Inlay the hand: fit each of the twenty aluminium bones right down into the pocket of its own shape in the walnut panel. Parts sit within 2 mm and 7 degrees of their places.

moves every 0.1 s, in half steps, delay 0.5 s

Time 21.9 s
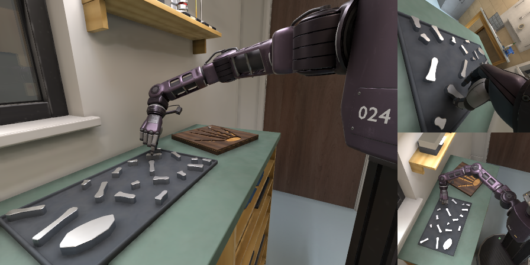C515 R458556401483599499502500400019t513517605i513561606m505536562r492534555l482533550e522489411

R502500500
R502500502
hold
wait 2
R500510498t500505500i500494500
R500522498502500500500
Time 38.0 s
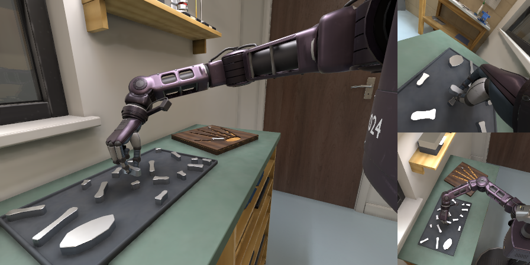C515 R457548356513599490441500419003t513527605i514548606m505537559r492534552l483534547e525493383

R528498592500572500500
R529498588500572500500
R533498587500574500500
R534498585500574500500
R536498584500574500500e531480500
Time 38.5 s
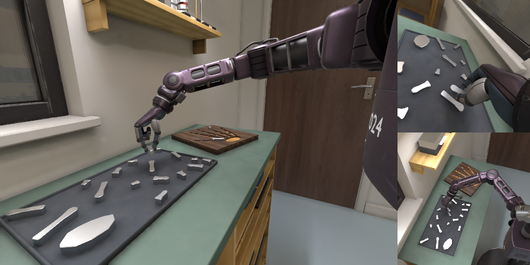C515 R462545381505599484404500471003t513527605i514548606m505537559r492534552l483534547e544488391

R535498580502574500500e525484501
R537498580502574500500e518490500
R539500578500574500500e515500501
R541498577500574500500e508502500
R544500575500574498500
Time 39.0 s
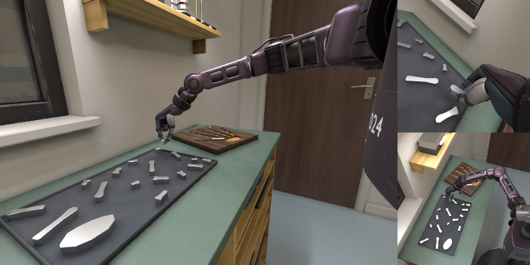C515 R469545404494598483406500533003t513527605i514548606m505537559r492534552l483534547e557485393

R543498571502574498500
R545498568502574500500
R547498566502574500500e479494498
R548500565500574500500
R548498565500574500500
